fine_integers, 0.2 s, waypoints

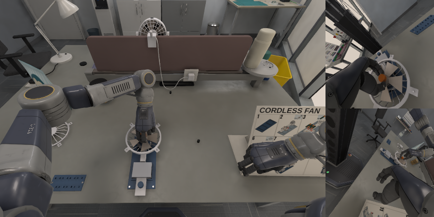R 270 -304 133, 0 0 -100, 0 100 0, 34, tips 15 22 125, 24 71 125, 6 71 125, -10 40 66, -21 39 60. L 435 82 98, 0 0 -100, 100 1 0, 26, tips 15 -27 124, 24 -67 125, 6 -68 125, -10 -43 56, -22 -42 51. Base. Head 0 48. Camera 112 -2 623, 67 0 -74, 0 -100 0
27028,-30360,13291,-41,31388,34,3373,1525,2248,12461,2408,7128,12530,636,7114,12508,-1001,4003,6574,-2138,3891,5973,43457,8190,9800,22082,22292,-33,2621,1504,-2651,12369,2397,-6727,12475,647,-6818,12460,-1025,-4287,5603,-2225,-4193,5108,0,0,0,-7,8365

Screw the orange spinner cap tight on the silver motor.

27028,-30315,13312,-41,31391,15,3356,1508,2300,12417,2411,7131,12527,628,7083,12522,-1043,4021,6554,-2087,3900,5938,43430,8318,9757,17484,26080,-31,2654,1534,-2688,12364,2400,-6735,12478,646,-6784,12462,-1058,-4233,5582,-2165,-4149,5099,-3,20,2,-29,8363
